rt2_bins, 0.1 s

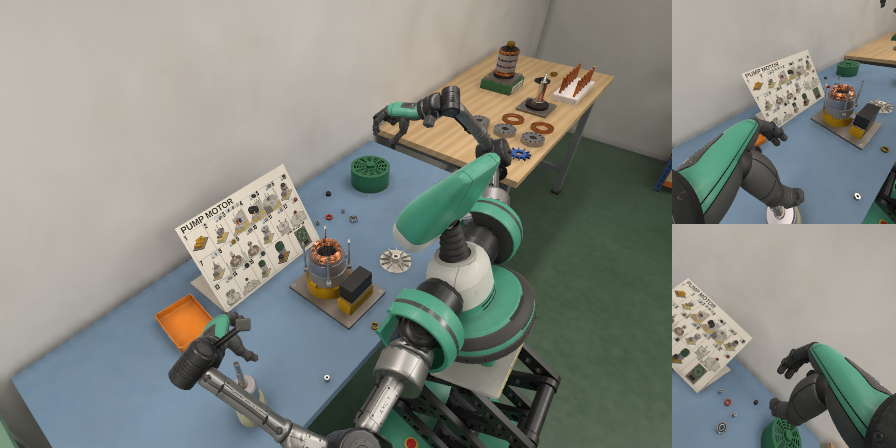R 465 -242 402, 41 7 -91, 89 16 42, 37, tips 15 21 124, 24 73 125, 6 73 126, -10 40 66, -21 39 60. L 394 452 249, -17 -45 -88, -89 45 -6, 75, tips 15 -2 124, 24 -92 126, 6 -92 125, -10 -40 66, -22 -39 60. Base. Camera -95 751 1056, 45 -59 -66, -81 -59 -3

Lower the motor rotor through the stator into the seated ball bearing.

0 128 128 128 128 128 128 155 128 128 128 128 128 128 128 128 128 128 128 128 128 128 128 126 139 116 126 133 135 55 128 128 128 128 128 128 128 128 128 128 128 128 128 128 128 128 128 128
